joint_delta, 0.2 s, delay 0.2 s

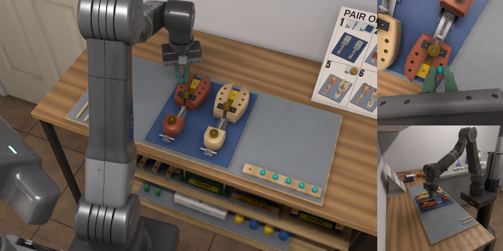R joints -6 36 81 0 63 161, 575 -10 108, 0 0 -100, -42 91 0, 14. Torso joints 453. Base. Camera -282 -285 993, 60 18 -78, 28 -96 0

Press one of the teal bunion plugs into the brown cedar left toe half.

R494508498501492512487
